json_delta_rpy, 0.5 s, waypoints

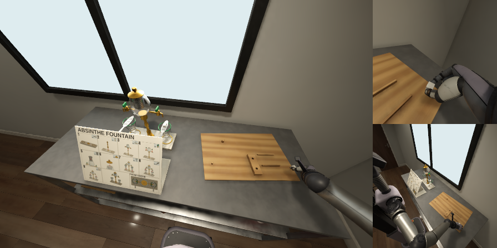R 507 -476 73, 52 20 -83, 37 -93 0, 5, tips 13 27 104, 13 51 105, 6 38 54, -8 35 49. Base. Head 11 46. Camera 130 12 682, 69 13 -72, 18 -98 0

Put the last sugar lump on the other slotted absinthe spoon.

{"arm": {"position": {"x": -36.4, "y": 114.6, "z": 172.7}, "rotation": {"roll": -1.1, "pitch": 3.5, "yaw": 0.5}, "grip": 0.00, "thumb": {"thumb_x": 0.0, "thumb_y": 7.1, "thumb_z": -1.7}, "index": {"index_x": 0.9, "index_y": -6.7, "index_z": -1.9}, "middle": {"middle_x": 0.0, "middle_y": 0.1, "middle_z": 0.0}, "ring": {"ring_x": 0.0, "ring_y": 0.0, "ring_z": -0.1}}}
